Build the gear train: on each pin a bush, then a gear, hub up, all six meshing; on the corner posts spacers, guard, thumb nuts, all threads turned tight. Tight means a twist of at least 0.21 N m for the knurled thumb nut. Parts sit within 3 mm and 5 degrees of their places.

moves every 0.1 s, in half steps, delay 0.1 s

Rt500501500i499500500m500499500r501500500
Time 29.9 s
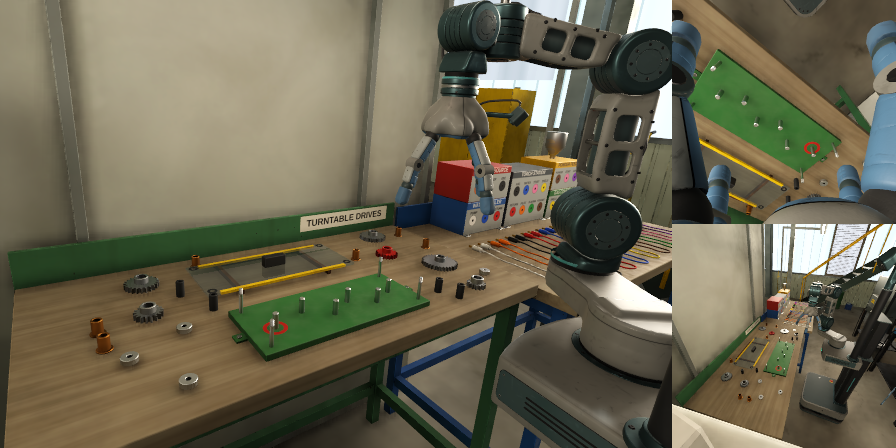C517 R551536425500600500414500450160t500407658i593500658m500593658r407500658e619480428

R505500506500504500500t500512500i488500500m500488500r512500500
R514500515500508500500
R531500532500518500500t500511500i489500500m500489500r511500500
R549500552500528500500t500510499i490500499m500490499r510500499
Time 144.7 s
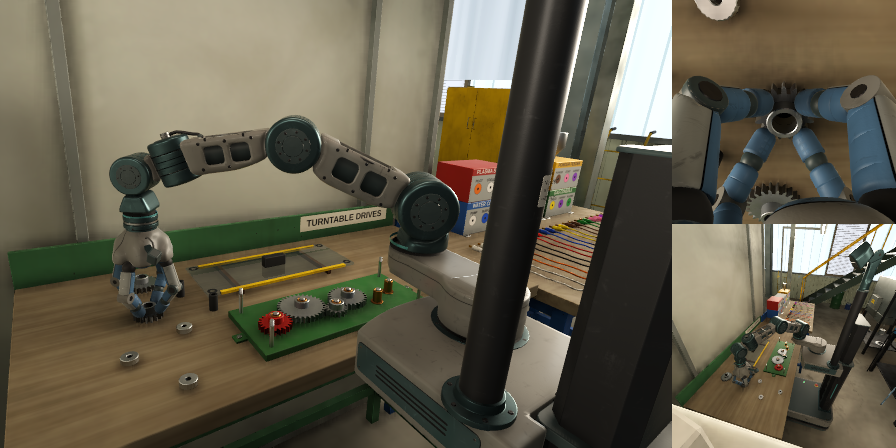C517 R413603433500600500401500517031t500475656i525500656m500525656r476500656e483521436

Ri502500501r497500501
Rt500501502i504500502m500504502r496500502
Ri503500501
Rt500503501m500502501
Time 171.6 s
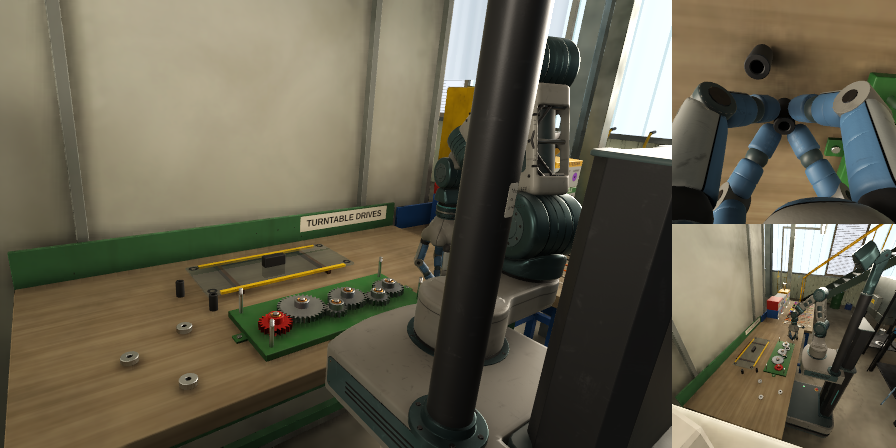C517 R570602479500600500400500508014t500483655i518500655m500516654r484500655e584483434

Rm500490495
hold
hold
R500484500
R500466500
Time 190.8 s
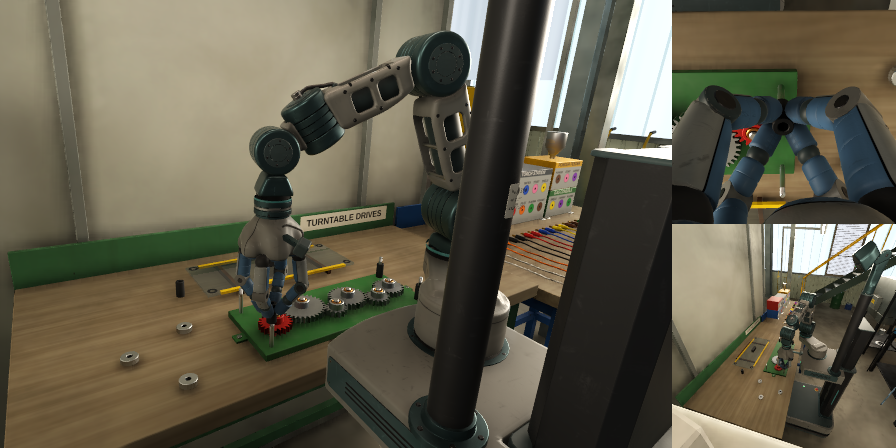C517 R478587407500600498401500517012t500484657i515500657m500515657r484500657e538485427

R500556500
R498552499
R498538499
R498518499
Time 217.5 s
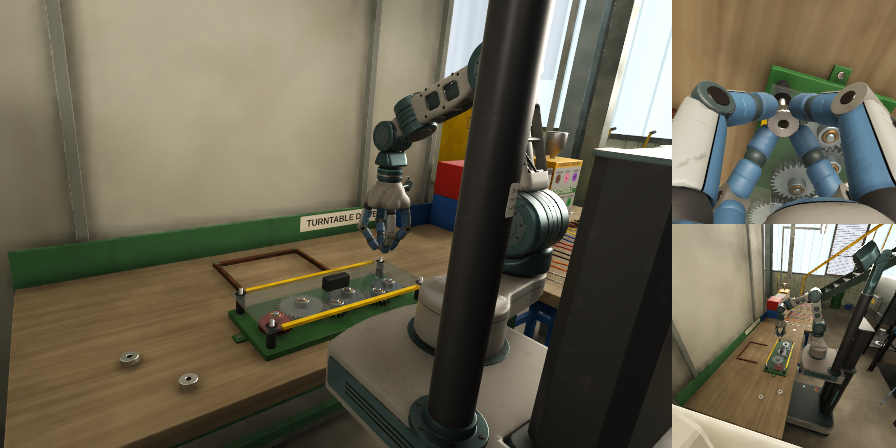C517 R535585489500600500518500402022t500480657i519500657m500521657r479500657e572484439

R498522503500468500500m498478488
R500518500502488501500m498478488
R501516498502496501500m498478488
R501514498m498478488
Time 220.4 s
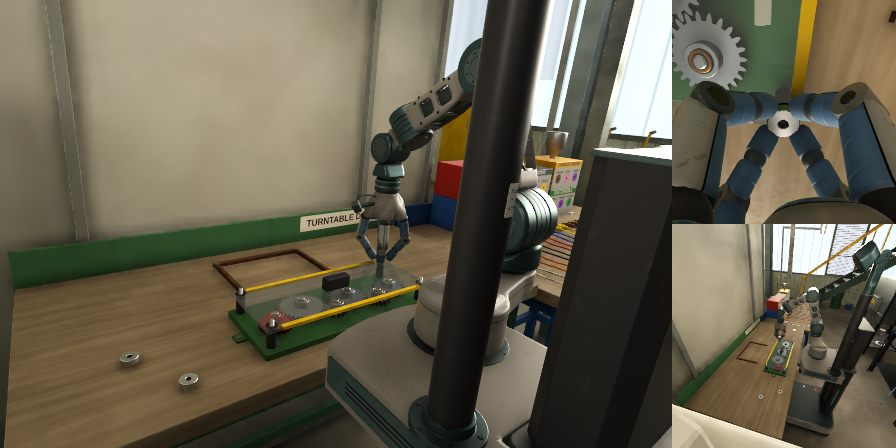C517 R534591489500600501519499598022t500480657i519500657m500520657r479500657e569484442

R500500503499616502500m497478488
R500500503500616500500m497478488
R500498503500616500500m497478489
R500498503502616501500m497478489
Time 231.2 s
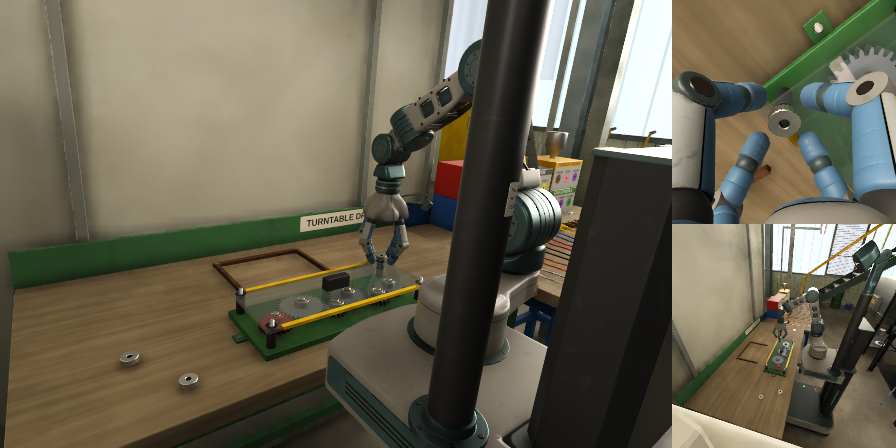C517 R534592489500600500433500426043t500469657i531500657m500531657r469500657e569484442

R500500500500384500500t500501500i498500499m500498499r502500499
R501500498500384500500t500506498i491500497m500491497r509500497
R500500500500386500500t500502500i496500499m500496499r504500499
R500500500500410500500t500507497i489500496m500489496r511500496
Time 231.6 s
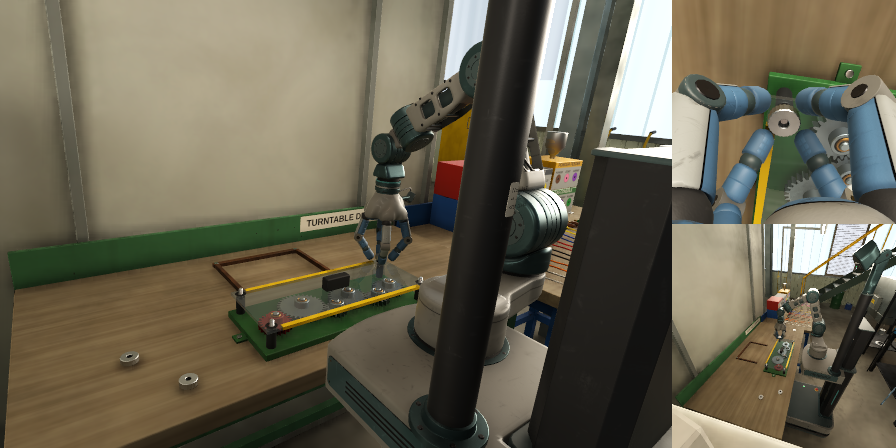C517 R534592489500600500509500400033t500474656i525500656m500525656r475500656e570485442

R500498500500454500500t500497501i503500501m500504501r497500501
R500500500t500498501i505500502m500504502r495500502
Ri506500503m500506503
R500500500502500501500i504500502m500503502
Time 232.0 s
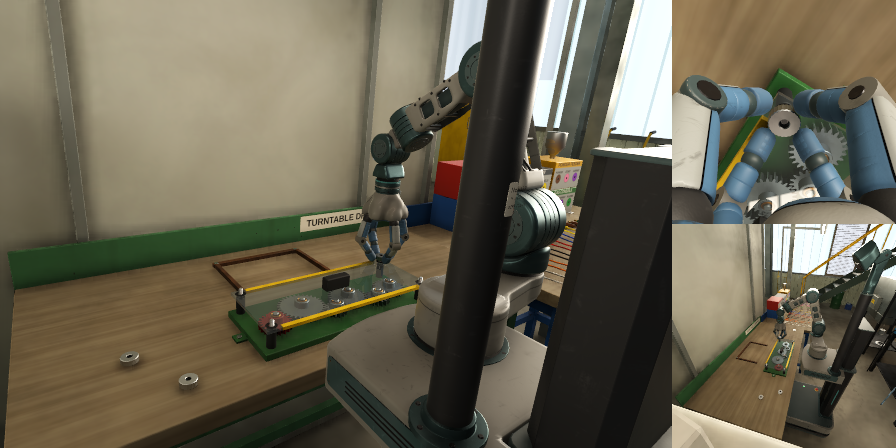C517 R534592489501600500539499408033t500473657i525500657m500526656r475500657e570485442

Ri501500501m500501501
R500500500500500500500
Rt500504500i494500500m500494500r505500500
R500500500500502500500
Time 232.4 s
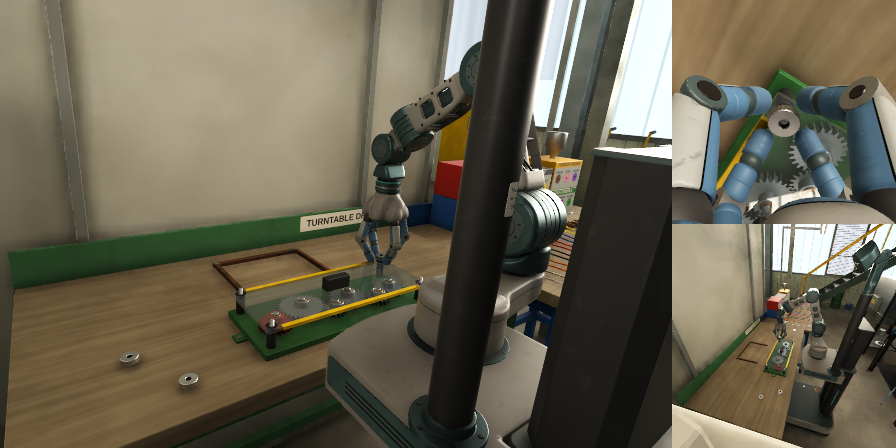C517 R534592489500600500539500408036t500473657i527500658m500527658r473500657e570485442

R501498498500504500500t500504500i494500499r505500500
Rt500504500i494500499m500494499r505500500
R500500500500510500500t500504500i494500500m500494500r505500500
R500500500500548500500t500504500i499500500m500499500r500500499
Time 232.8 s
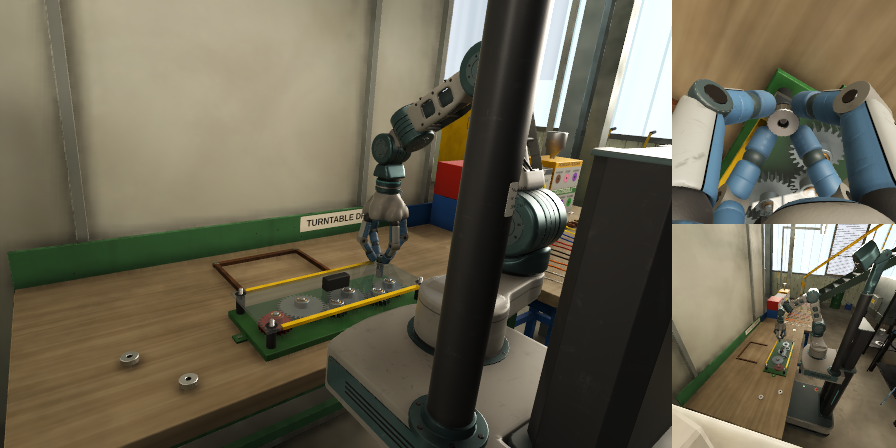C517 R534591489500600500537500407025t500478657i521500658m500521658r478500658e570485442

R500500500500588500500t500504498i492500496m500492496r509500496
R500502500500610500500t500509495i483500491m500483491r517500491
R500502500500616500500t500514492i476500486m500476486r524500487
R500500500500616500500i478500487
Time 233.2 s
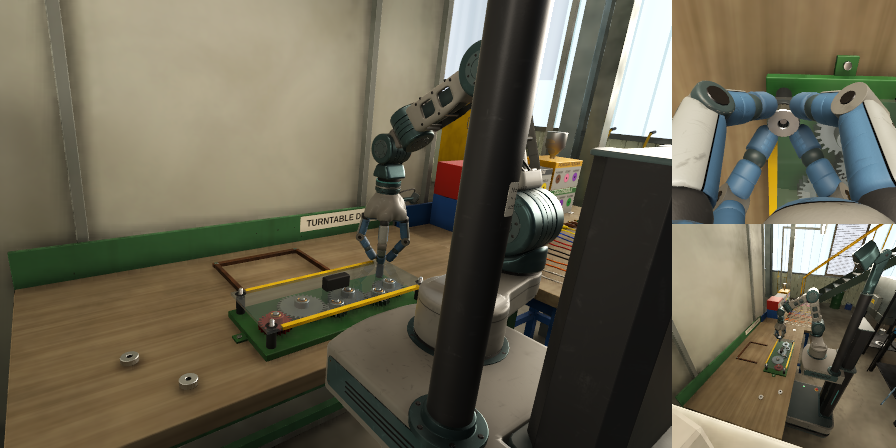C517 R534592489500600500476500403022t500479657i520500657m500520658r479500657e570485442

R500500500500616500500r522500488e504506498
R500498500500614500500t500512494
R500498500500614500500m500478488
R499500502500616500500
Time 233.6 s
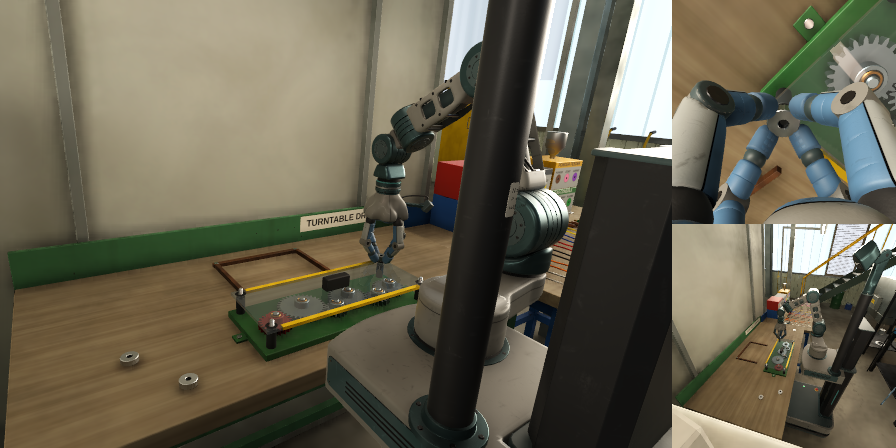C517 R534592489500600500412500452021t500480656i519500657m500520657r479500657e570485442

R502498501500616500500
R502498501500616500500
R502500501500616500500
R502500501500616500500
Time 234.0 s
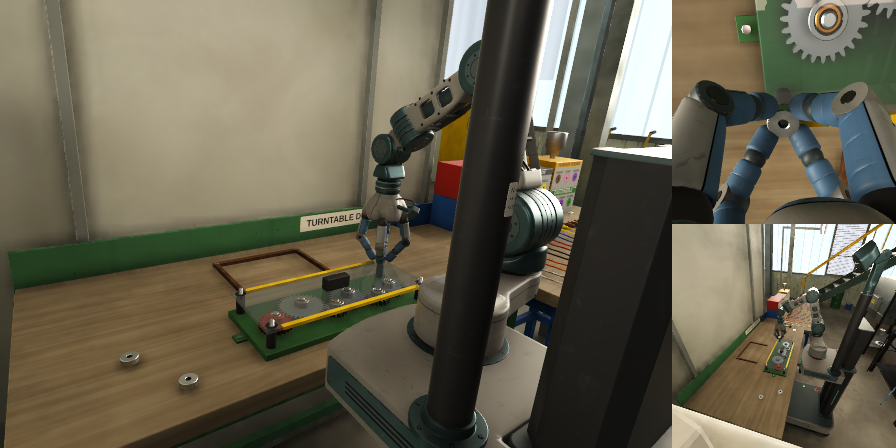C517 R534592489500600500405500532021t500480656i520500657m500520657r479500657e570485442

R502498501500614500500
R502498501500614500500
R502500501500616500500
R502500501500616500500
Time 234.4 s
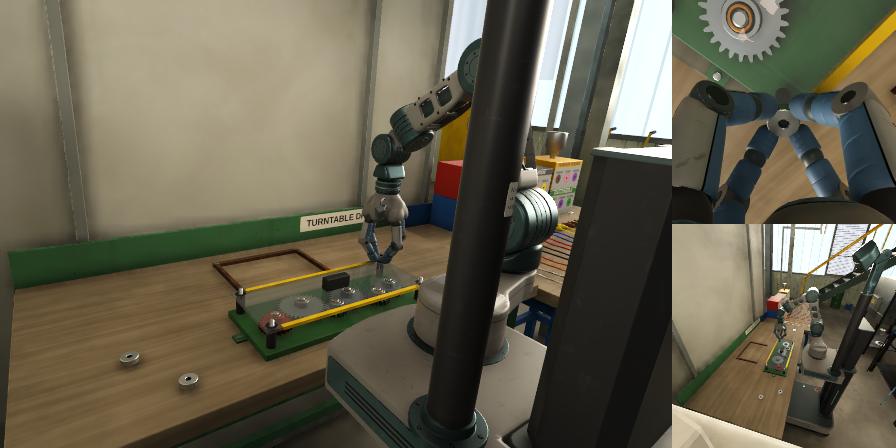C517 R534592489500600500458500591021t500480656i520500657m500520657r479500657e569484442

R502498501500616500500e503504500
R503498500500616500500
R503500500500616500500
R500500500500614500500
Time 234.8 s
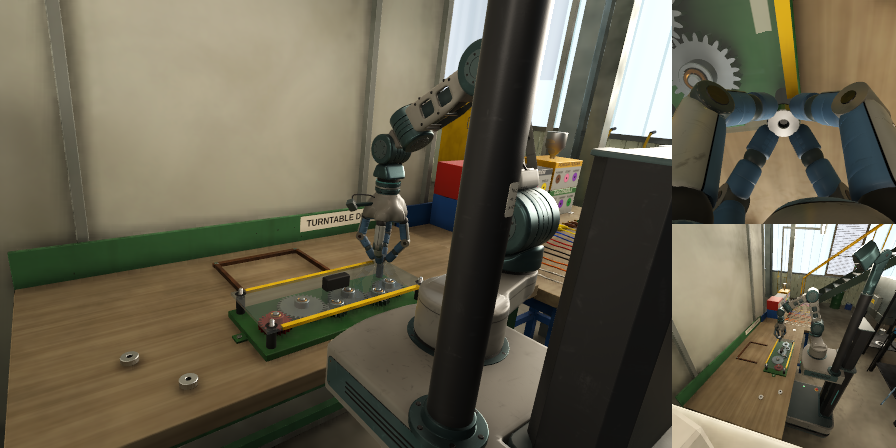C517 R534592489500600500539500592021t500479656i520500657m500520657r480500657e569484442

R501498498500614500500
R501500498500616500500
R501500498500616500500
R501498498500614500500
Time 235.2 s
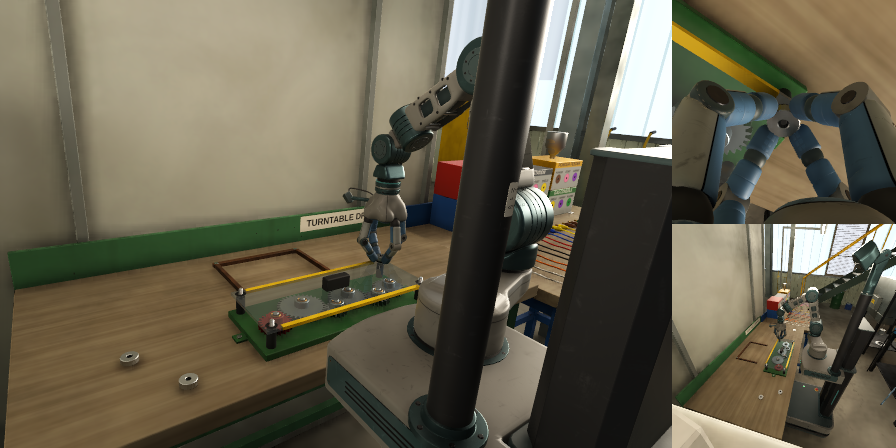C517 R534592489500600500594500534021t500480656i520500657m500520657r479500657e569484442

R500500500500614500500
R500500500500616500500
R500498500500608500500t500509495i483500491m500483491r516500492e503502500
R500500500500568500500t500503499i494500498m500494498r506500498
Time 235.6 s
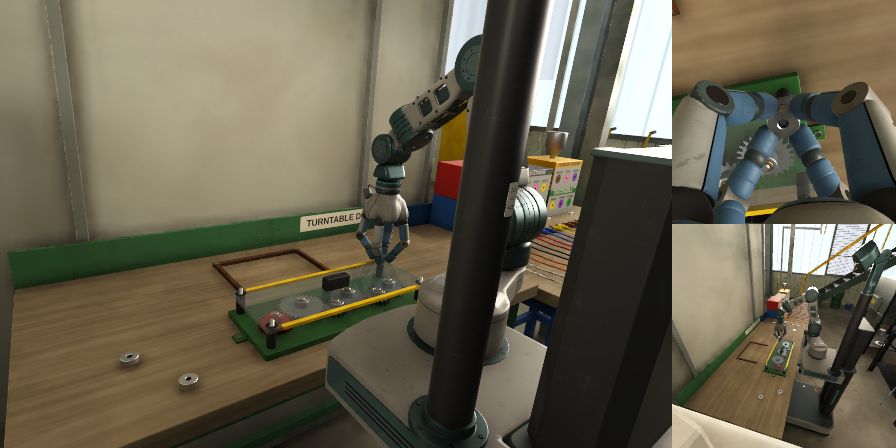C517 R534592489500600500589500455021t500480656i520500657m500520657r479500657e568483443

Rt500499500i501500500m500501500r499500500
R500498500500500500500t500497500i503500500m500503500r497500500
R500498500500488500500t500495500i505500500m500505500r495500500
R500498500500452500500t500489500i512500499m500512499r489500499
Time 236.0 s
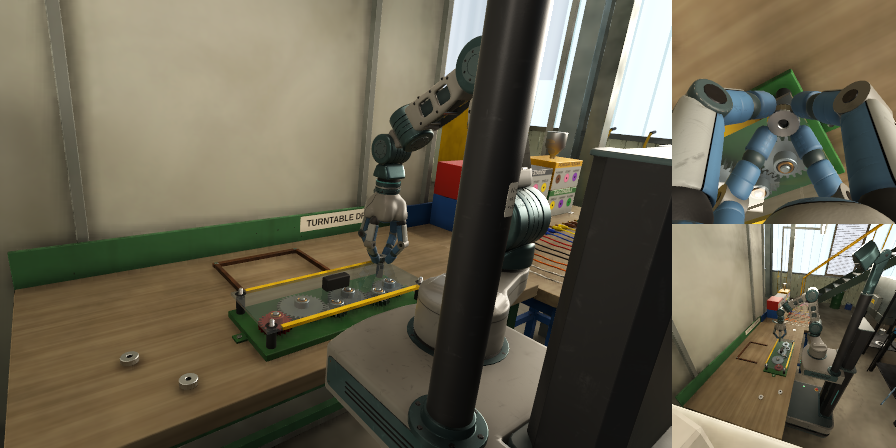C517 R534592489500600500579500439027t500477657i522500657m500522658r477500657e568483442

R500498500500412500500t500491501i511500500m500510500r491500500
R500500500500390500500i507500500
R500500500500384500500
R500500500500384500500
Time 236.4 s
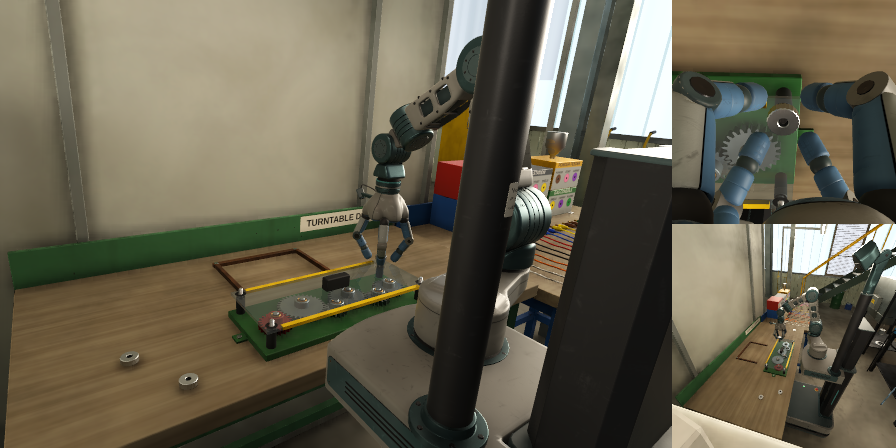C517 R534591489500600500600500496046t500468657i532500657m500532657r468500657e569483442

R500500500500384500500
R500500500500386500500
R500500500500386500500
R500500500500384500500
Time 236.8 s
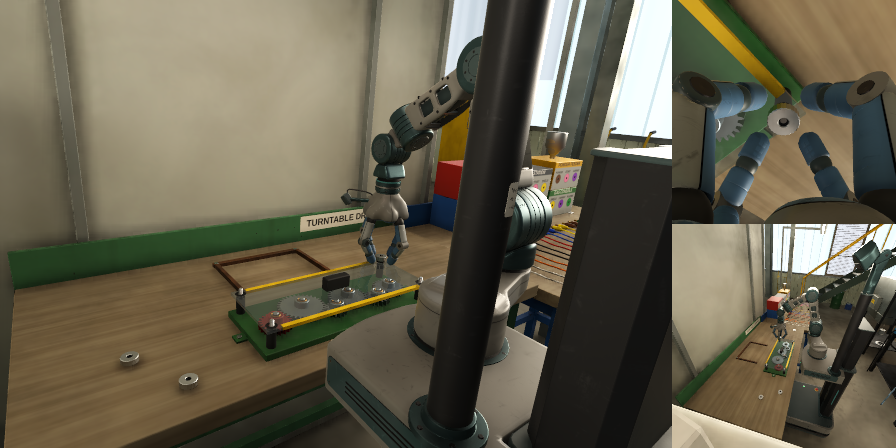C517 R534591489500600500571500571046t500467657i532500657m500533658r467500657e569483442

R500500500500384500500
R500500500500386500500e506506499
R500500500498386499500
R501498498498386499500
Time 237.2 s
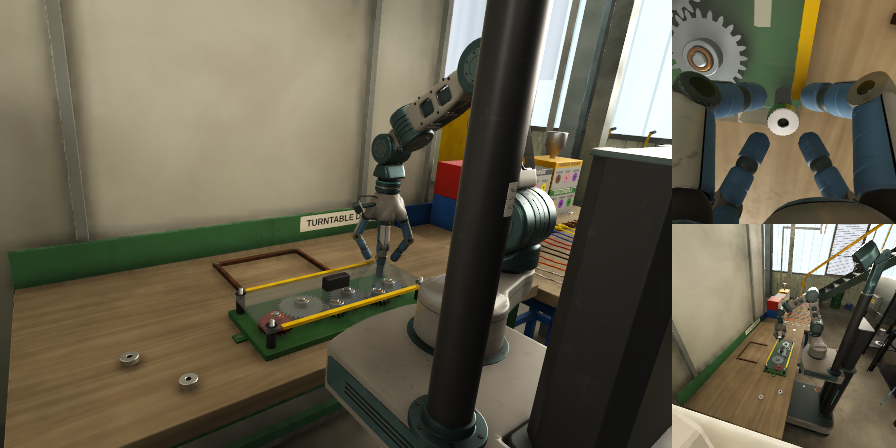C517 R534592489500600500496500600046t500467657i532500657m500533658r467500657e569484442

R497500500500384500500
R498500499500384500500
R500500500500384500500
R500500500500386500500
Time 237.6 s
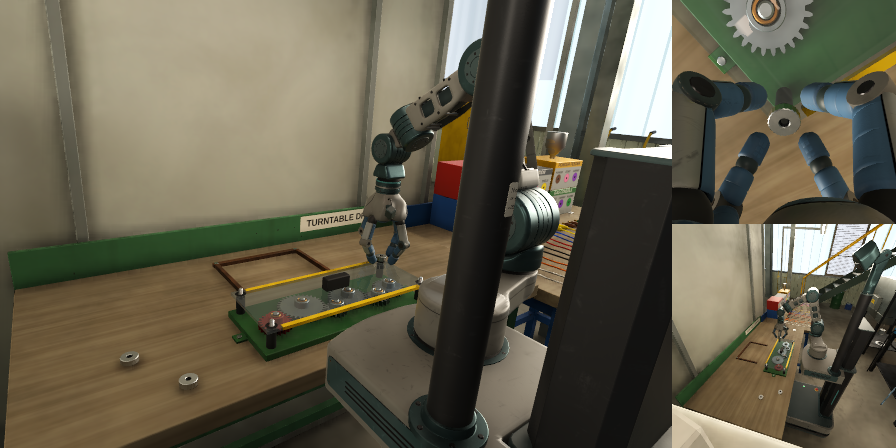C517 R534591489500600500424500565046t500467657i532500657m500533658r467500657e569484442

R500500500500386500500
R500500500500386500500
R500500500500384500500
R500500500500384500500e503506500
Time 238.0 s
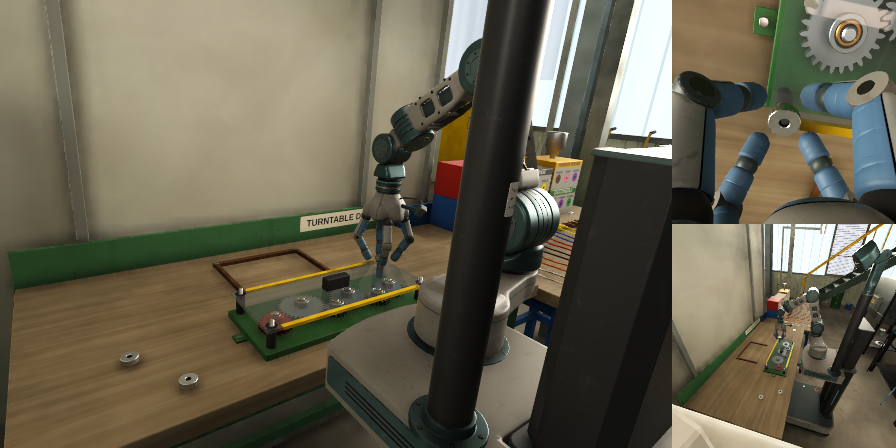C517 R534591489500600500401500488046t500467657i532500657m500533658r467500657e570484442

R500500500500386500500t500505500i496500500m500495500r504500500
R500500500500386500500
R500500500500384500500t500505500i496500500m500495500r504500500
R500500500500384500500t500502499i497500499m500497499r503500499
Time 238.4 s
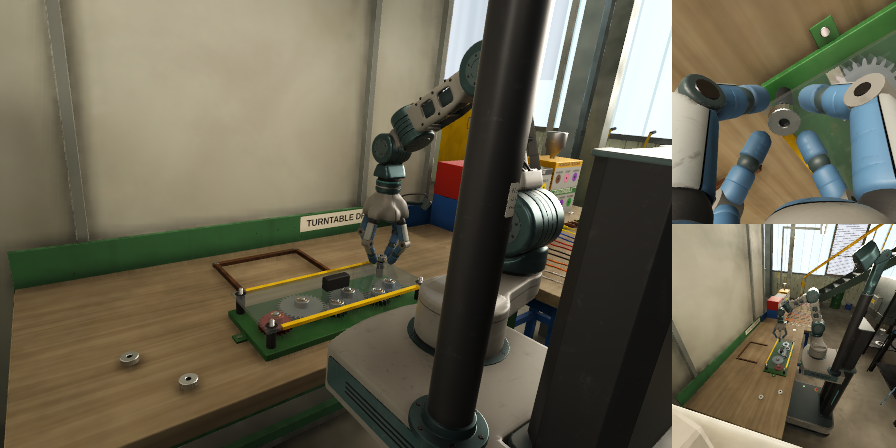C517 R534592489500600500441500419039t500472657i529500657m500529658r470500657e570485442

R501498498500386500500t500506497i490500496m500490496r510500496
R500500500500386500500t500502499i497500499m500496499r503500499
R500500500500392500500t500506498i492500497m500491496r509500497
R500500500500430500500t500509497i488500495m500487494r512500495
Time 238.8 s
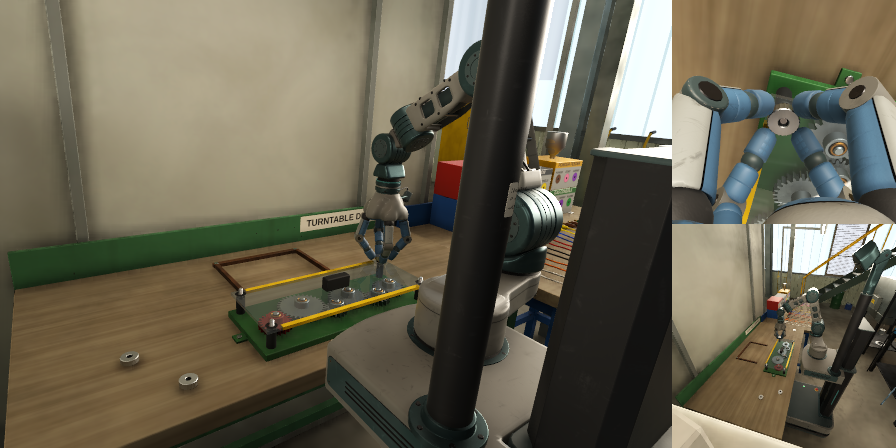C517 R534592489500600499519499402028t500476656i523500655m500523656r476500655e570485442

Rt500509496i486500494m500486493r514500494
Rt500494503i506500503m500507503r494500503
R500500500502500501500t500492503i508500504m500509504r492500504
Rt500492504i509500504m500510504r492500504
